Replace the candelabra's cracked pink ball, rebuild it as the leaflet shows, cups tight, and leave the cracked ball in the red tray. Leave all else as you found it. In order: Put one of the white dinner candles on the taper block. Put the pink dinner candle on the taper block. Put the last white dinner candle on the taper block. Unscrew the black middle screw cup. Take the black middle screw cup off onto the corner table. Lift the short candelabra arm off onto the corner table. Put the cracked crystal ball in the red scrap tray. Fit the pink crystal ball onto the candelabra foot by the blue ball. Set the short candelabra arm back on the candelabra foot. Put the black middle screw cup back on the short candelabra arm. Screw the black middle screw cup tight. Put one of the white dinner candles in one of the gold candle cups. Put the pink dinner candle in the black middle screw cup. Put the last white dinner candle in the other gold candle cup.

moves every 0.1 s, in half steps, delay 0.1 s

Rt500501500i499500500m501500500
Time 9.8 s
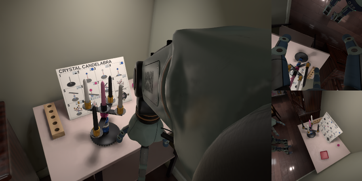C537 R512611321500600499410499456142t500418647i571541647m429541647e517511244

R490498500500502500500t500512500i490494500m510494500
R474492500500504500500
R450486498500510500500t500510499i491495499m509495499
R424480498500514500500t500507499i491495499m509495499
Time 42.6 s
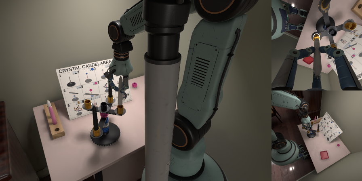C537 R493612400500600500449500586011t500487645i512508645m489507645e546510345

hold
hold
R492488498
R482478492500502500500
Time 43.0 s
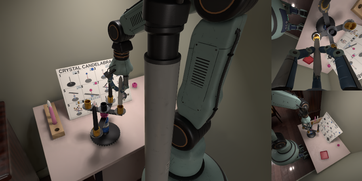C537 R492612400500600500449500586011t500487645i512508645m489507645e546510345

R455488483500504500500
R428506475500504500500
R411524471499504502500
R409536471499506502500
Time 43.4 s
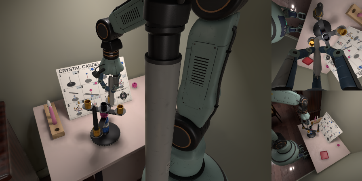C537 R481611396501600501451500587011t500487645i512508645m489507645e544510349

R411540471
R408542472499504502500
R407544481499506502500
R407546489499506502500
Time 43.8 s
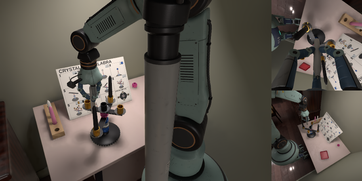C537 R461620390501600501454500589011t500487645i512508645m489507645e531512357

R406546499499504502500
R409546509499504502500
R410546517499504502500
R410544524499504502500
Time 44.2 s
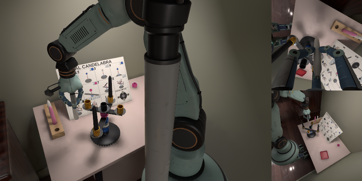C537 R441630391501600500458500591011t500487645i512508645m489507645e511519364

R412544531501506503500
R414548533
R420558533502504501500
R427566531500506500500
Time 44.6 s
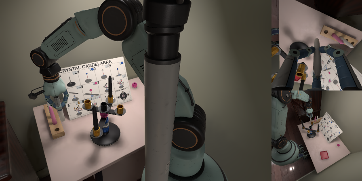C537 R422639397501600501461500592011t500487645i512508645m489507645e494531370

R441574525499506502500
R461576517501504503500
R480564510
R492544506501502503500
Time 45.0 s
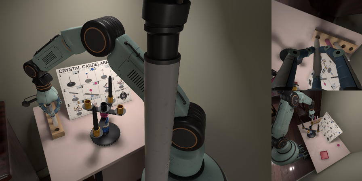C537 R411655401501600501464500593011t500487645i512508645m489507645e481546375

R499520504
hold
R500500500
hold
hold
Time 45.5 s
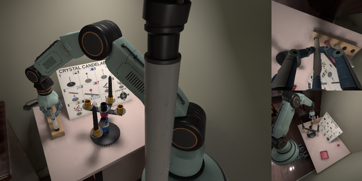C537 R410659401500600501465499594011t500487645i512508645m489507645e478549376

R501506498
R501514498
R500522500501500498500
R500526500i469481474m532482473
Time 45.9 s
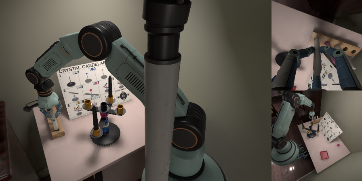C537 R410661401500600501465499594011t500487645i512508645m489507645e478550376

R500530500
R500530500
R500526500
R500520500
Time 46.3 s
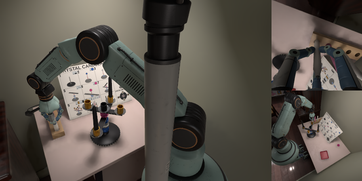C537 R410668401501600501465499594011t500487645i512507645m489507645e476553377

R500510500
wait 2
Rt500514493i483490489m518490489
Rt500500499i499500500m501500500
Rt500498500i502501500m498501500
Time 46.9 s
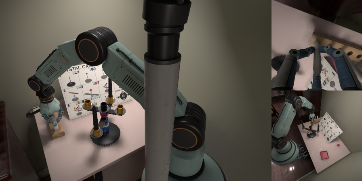C537 R410670401501600502465499594012t500487646i513508646m489507646e475555377

Rt500496500i503502500m497502500
Rt500495500i504502500m495503500
Rt500494500i505503500m494503500
Rt500496501i503502501m496502501
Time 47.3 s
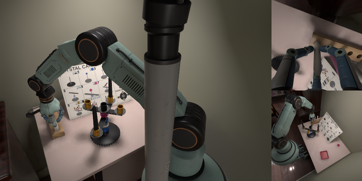C537 R410670401501600501465499594022t500481646i517510646m484510646e475555377

hold
hold
hold
hold
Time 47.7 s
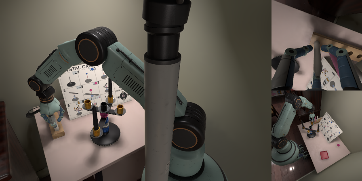C537 R410670401501600501465499594028t500478647i519511647m481511647e475555377

hold
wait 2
R500484500t500491500i508504500m492504500
R500468500
R500456500
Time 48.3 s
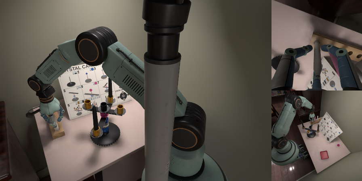C537 R410669401501600501465499594031t500476647i520512647m480512647e475554377

R500452500
R500448500t500499500
R500446500
R502444501
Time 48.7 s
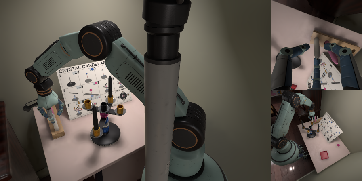C537 R410658401501600502465499594045t500469647i527515647m473515647e479549375

R506442500500502500500
R523430501500506500500
R546422502500508500500
R571432502498508499500
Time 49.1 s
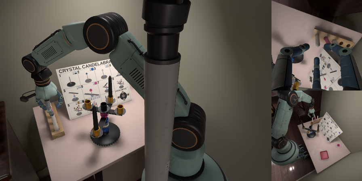C537 R412645401501600502466499594046t500469647i527515647m473515647e484541374

R587450503498506499500
R596466503500506500500
R602474503500506500500
R604480504499506497500
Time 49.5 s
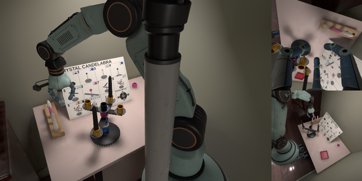C537 R430633402500600501472499596046t500469647i527515647m473515647e500528371

R606482505499506497500
R604486504498506499500
R602488503498508499500
R597498504499508497500
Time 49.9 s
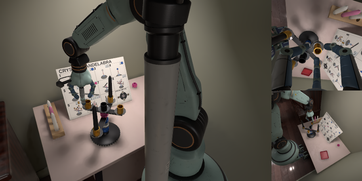C537 R453629403499600500476499597046t500469647i527515647m473515647e516518366

R587510505501506498500
R558520504501504498500
R531526502499504497500
R511520499
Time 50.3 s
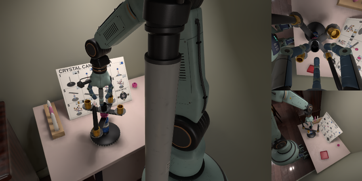C537 R471631403499600500480500598046t500469647i527515647m473515647e526514363

hold
hold
hold
R499512502
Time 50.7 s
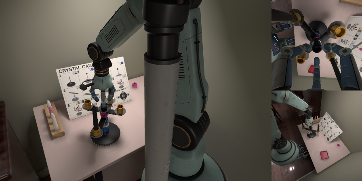C537 R473633403500600500482500598046t500469647i527515647m473515647e526514363

R499526502
R499532502
R500528500
R502516501
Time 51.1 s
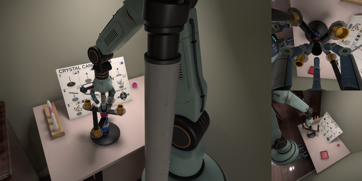C537 R473638404500600500482500598046t500469647i527515647m473515647e523516365

hold
hold
hold
Rt500512500i489494500m510494500
Rt500508497i490494496m510494496
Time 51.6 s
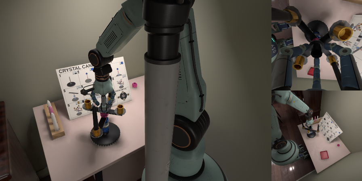C537 R473640404500600500482500598046t500469647i527515647m473515647e522516366

Rt500504500i496498500m504498500
Rt500504500i496498500m504498500
Rt500511496i486492494m514492494
Rt500523489i472484482m528484482
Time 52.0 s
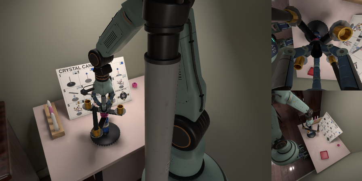C537 R473640404500600500482500598029t500477646i520511646m480511646e522516366

Rt500529482i465480471m535480471
Rt500528483i466480473m534481473
hold
Rt500527484i467480474
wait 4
R500496500
hold
hold
R500498500502484501500
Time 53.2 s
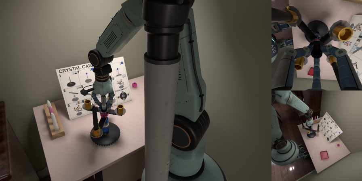C537 R473640404500600500482500598023t500480645i517510645m483510645e522516366

R500498500502470501500
R500498500500466500500
R500498500500466500500
R500498500500464500500
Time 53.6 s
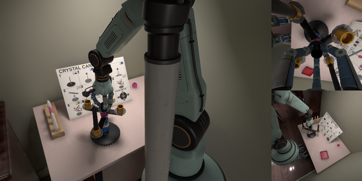C537 R473640404500600500465500594023t500480645i516510645m483510645e522516366

R500500500500464500500
R500500500500466500500
R500500500500468500500
R500500500500480500500
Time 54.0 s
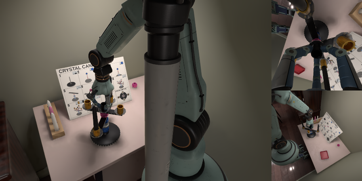C537 R473640403500600500442500581023t500480645i516510645m483510645e522516366

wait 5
R500502500
hold
hold
R500502500500476500500
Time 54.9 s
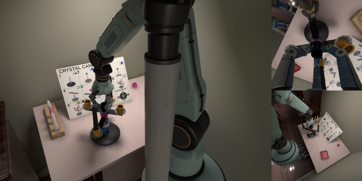C537 R473640403500600500435500576023t500481645i517510645m483510645e522516366

R500502500500450500500
R500502500501422498500
R500500500501400498500
R500500500500388500500
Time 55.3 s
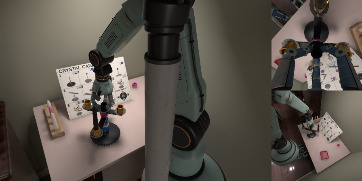C537 R473640403500600500413500550023t500481645i517510645m483510645e522516366

R500500500500390500500
R500500500501388498500
R498500499501388498500
R500500500500388500500
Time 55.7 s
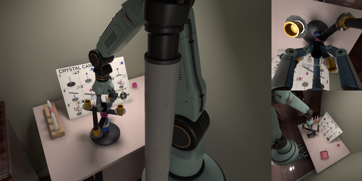C537 R473640403500600500405500470023t500481645i517510645m483510645e522516366

R500500500500390500500
R500500500502390501500
R500500500502390501500i468479474
R498500499501388498500
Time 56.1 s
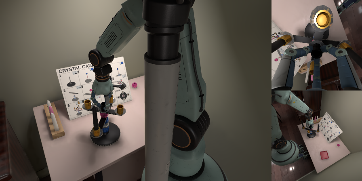C537 R473640404500600500458500409023t500480645i517510645m483510645e522516366

R498500499501388498500
R500500500500390500500
R500500500500398500500
R500500500500434500500
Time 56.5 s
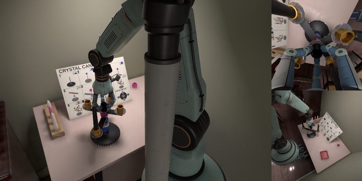C537 R473640403500600500539500408023t500480645i517509645m483510645e522516366

R500500500500478500500
hold
hold
Rt500514493i481489489m518489489
R500500500500504500500t500499500i499500500m501500500
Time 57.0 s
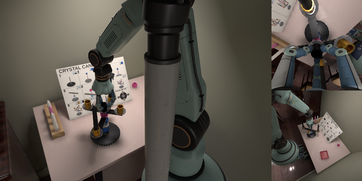C537 R473640403500600500564499423023t500480645i517509645m483510645e522516366

R500500500500516500500t500498500i502501500m498501500
R500500500500534500500t500496500i503502500m497502500
R500500500500566500500i502502500m497501500
R500500500500596500500
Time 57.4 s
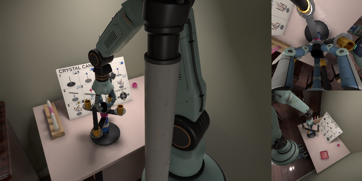C537 R473640403500600500554499416029t500477645i520510646m481512646e522516366

R500500500499606502500t500499500i502501500m498501500
R500500500499610502500t500498501i503502501m497501501
R500500500500612500500t500498501
R500500500500610500500t500498501m498501501
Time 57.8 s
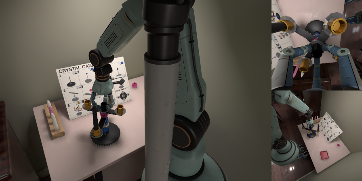C537 R473640403500600500480499402034t500475646i522512646m479513646e522516366

R500500500500612500500
R500500500500608500500t500499500m499501500
R498500499499608502500t500499500
R500500500499610502500m499500500
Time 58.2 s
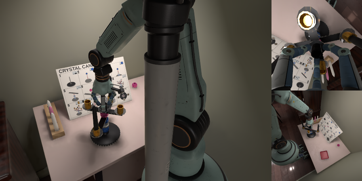C537 R473640403500600500415500448038t500473646i524513647m477514647e522516366

R500500500499610502500
R500500500500612500500
R500500500498612499500
R499500502499610502500
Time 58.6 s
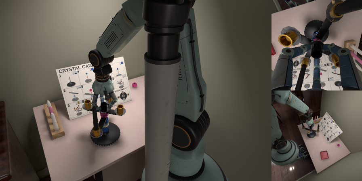C537 R473640403500600500404500528039t500472646i524513647m476514647e522516366

R499500502499608502500
R500500500499610502500
R500500500500610500500
R501500498500610500500
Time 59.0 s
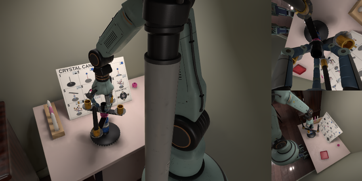C537 R473640404500600500456500590039t500472646i524513647m476514647e522516366

R500500500499608502500
R500500500499610502500
R500500500499610502500
R500500500500610500500
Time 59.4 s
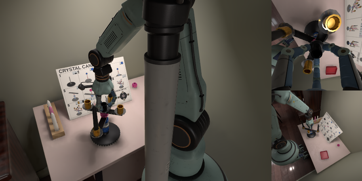C537 R473640404500600500537500593039t500472646i524513647m476514647e522516366

R500500500500610500500
R500500500499610502500
R500500500499610502500
R500500500500600500500
